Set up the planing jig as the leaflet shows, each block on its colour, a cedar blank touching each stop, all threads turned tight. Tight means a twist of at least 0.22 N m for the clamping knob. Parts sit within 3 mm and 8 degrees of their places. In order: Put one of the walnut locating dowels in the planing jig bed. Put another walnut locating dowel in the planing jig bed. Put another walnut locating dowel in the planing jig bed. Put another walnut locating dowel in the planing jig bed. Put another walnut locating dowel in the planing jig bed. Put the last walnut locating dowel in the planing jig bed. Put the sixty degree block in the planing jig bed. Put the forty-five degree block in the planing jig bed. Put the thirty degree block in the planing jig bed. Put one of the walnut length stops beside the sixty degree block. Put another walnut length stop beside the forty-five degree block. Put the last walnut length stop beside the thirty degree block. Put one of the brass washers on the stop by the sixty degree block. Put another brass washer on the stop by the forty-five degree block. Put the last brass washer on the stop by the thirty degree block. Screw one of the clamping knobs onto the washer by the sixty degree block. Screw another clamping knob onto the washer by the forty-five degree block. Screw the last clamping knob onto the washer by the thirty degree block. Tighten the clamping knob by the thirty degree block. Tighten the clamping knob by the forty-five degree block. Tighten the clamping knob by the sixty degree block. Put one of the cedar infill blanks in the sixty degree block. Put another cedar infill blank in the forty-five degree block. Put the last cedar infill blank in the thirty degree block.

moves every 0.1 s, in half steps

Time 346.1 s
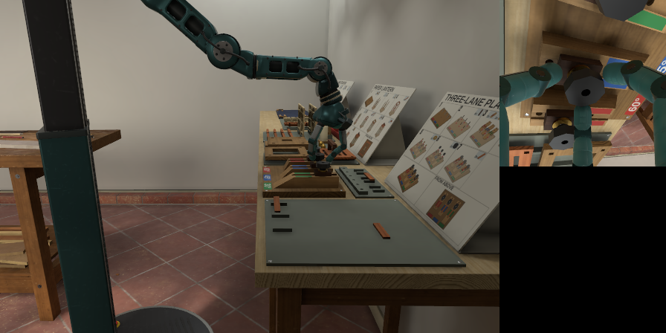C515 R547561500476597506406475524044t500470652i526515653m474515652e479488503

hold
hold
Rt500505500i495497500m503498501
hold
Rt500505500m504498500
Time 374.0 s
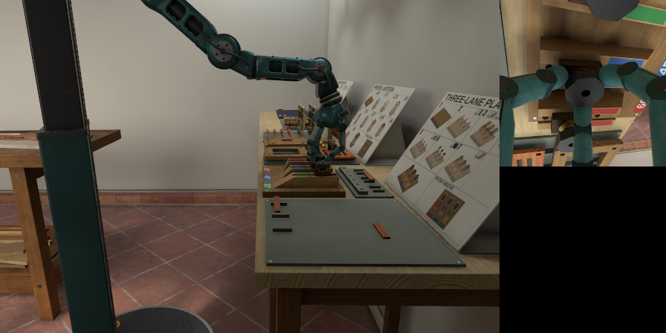C515 R547562500477597508409476534033t500476653i522513653m479512653e479488503

Rt500508496i487492494m511494495
Rt500512495i483490492m514492493
Rm514492493
R500500502
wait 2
R498500500502526500500
R498500500502570500500
R496500499500600500500t500512495i483490492m516491492
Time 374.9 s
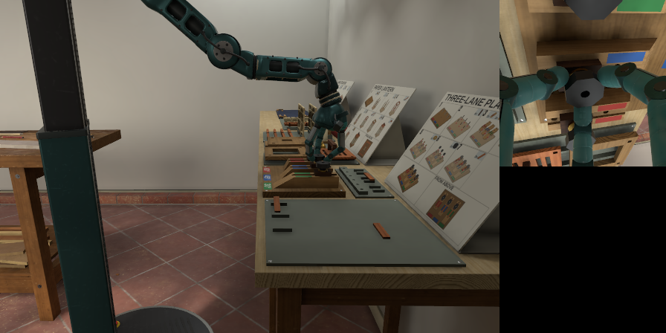C515 R547562500480597515420475555032t500476652i521512652m479512652e480487503

R496500499500608500500t500514494i481489491m518490491
R496500501500610500500t500515493i479488489m520489489
R496500501500612502500
R497498503500612502500
R497498503500610502500
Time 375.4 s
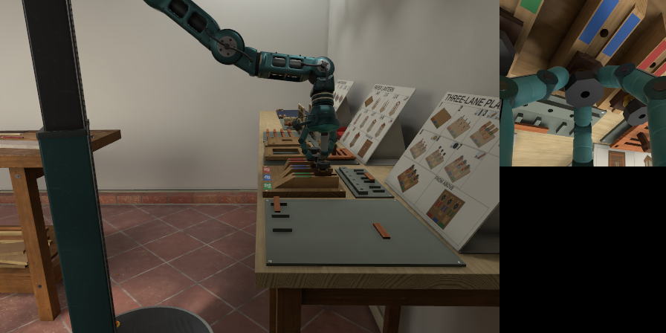C515 R546562499502597525508475597031t500477652i521512652m479512652e482484504

R497498503500610502500
R499498504500610502500
R499498504500610500500
R501498504500610500500
R501498504500612500500
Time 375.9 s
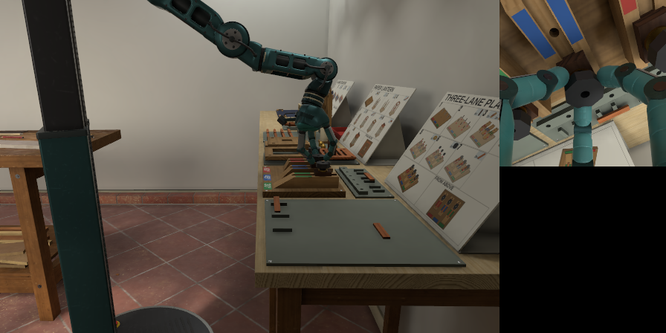C515 R546562500522597510587475542031t500477652i521512652m479512652e486480503

R503498505502610500500
R503498505502610500500
R503498503502610500500
R505498503502612498500
R505500503500612498500
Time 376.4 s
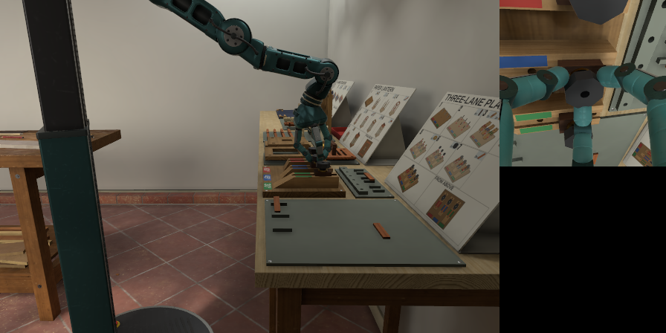C515 R546562500520597486580476445031t500477652i520512652m479512652e487479502

R506500501500600500500
R504498501502582498500t500513495i482490491m518490491
R504498501502570498500t500512495i484491492m516491492
R504498499500564498500t500511496i485491493m515492493
R502498498500564498500t500513495i483490492m517490491
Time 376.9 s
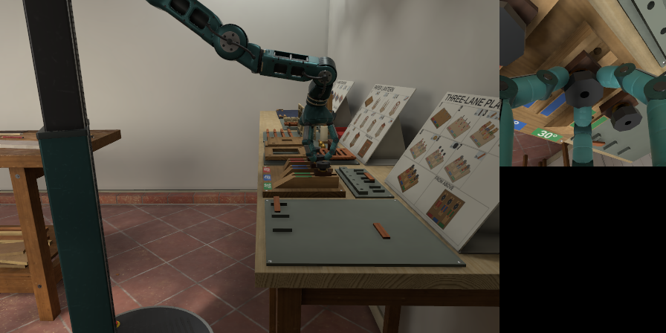C515 R546562500504597476519476405031t500477652i520512652m479512652e484482501

R502500498500564500500t500514494i481489491m520489490
R502500498500564500500t500515493i480489490m521488488
R500498498500562500500
R500498500500548500500
R498500500500524500500
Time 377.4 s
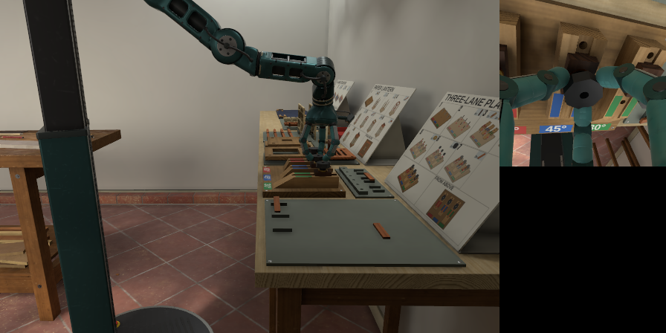C515 R547562500491597478466476409031t500477651i520511652m478513652e482485501

hold
hold
R498500500498530500500
R498500500498556500500t500514494i481490490
R498498500500566500500
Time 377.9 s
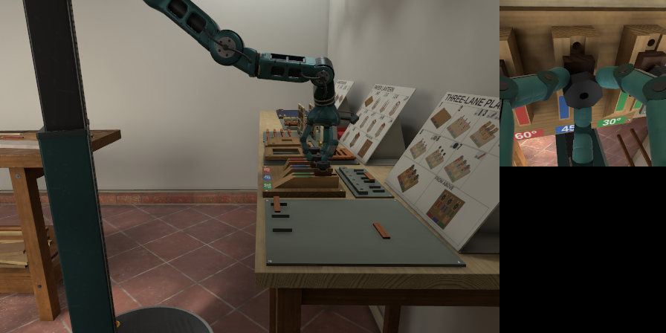C515 R547562500487597480447476419031t500477651i520511652m478513652e481486501

R498498500500562500500i481491491
R500500502498540498500
hold
Ri480490490
R502500498i479489489
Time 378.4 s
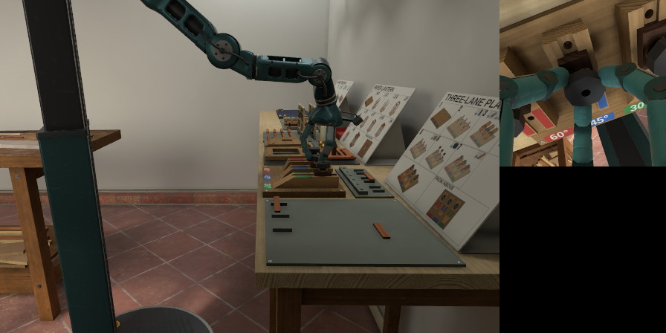C515 R546562501482597484426476437031t500477652i521512653m480512652e479488502

hold
R500500498500506500500
R503500497500528500500
R503500497500554502500i479489489m520489489
R501500496500564502500i479489489
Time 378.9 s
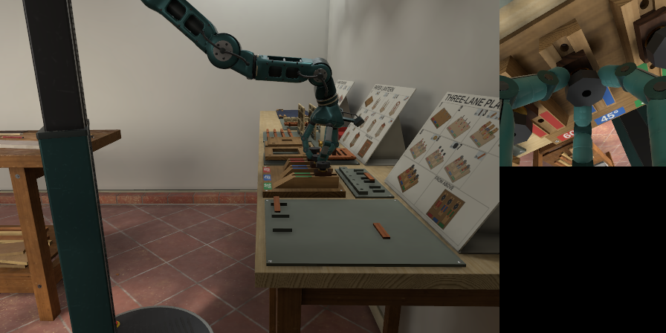C515 R547562501479597488415476454031t500478652i522512653m480512651e480487502

R499500496500562500500i478489489
R498498500500540500500i479490490
Ri482491491
Ri483492491
Ri483492491
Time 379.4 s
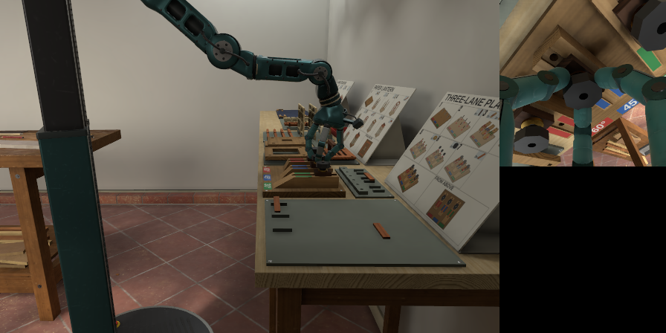C515 R547562499476597495405476479030t500478651i519511652m477513652e479488502

Rt500510496i487494494m518490492
Rt500503499i495498498m506497498
Rt500499500i501500500m499500500
Rt500499500
R497500505500502500500t500498500i501500500m499501500
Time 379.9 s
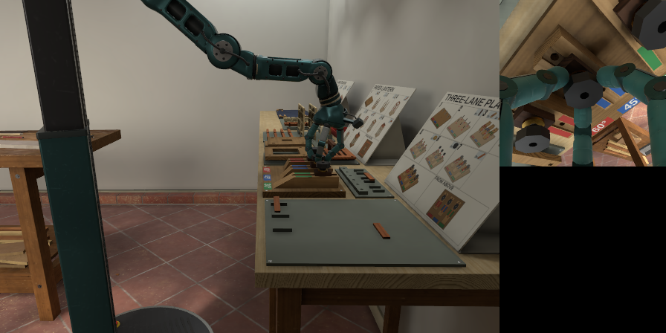C515 R547562500476597495405476480034t500476652i521512652m476514653e479488502

Rt500498500i501500500m498501500
Rt500494500i505503500m495503500
Rt500493500i507504499
Ri507504499m498501499
Ri504502500
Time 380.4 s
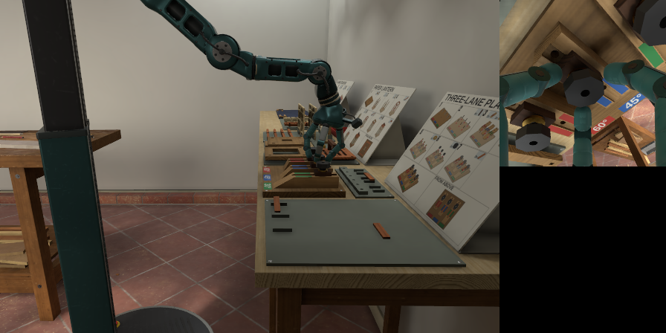C515 R547562500476597495405476480048t500469652i528516652m471517653e479488502

Rt500498501i501500501
hold
R500496500
R500480500
R500466500500496500500
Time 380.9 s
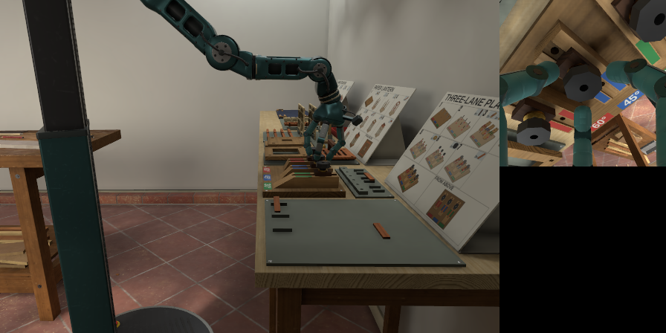C515 R547559500476597495405476480049t500467653i529516653m472516652e479489502

R500470502500482500500
R499480506500470500500
R500488508500464502500
R500490510500464502500
R499490512500464500500
